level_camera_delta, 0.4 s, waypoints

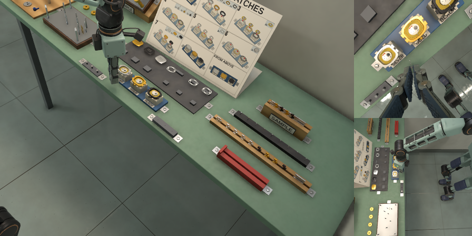R -125 739 739, 0 100 0, 35 0 -94, 5. Base. Camera 1616, 8 78 62, 99 -11 0

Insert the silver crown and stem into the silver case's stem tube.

R488502509500449501495
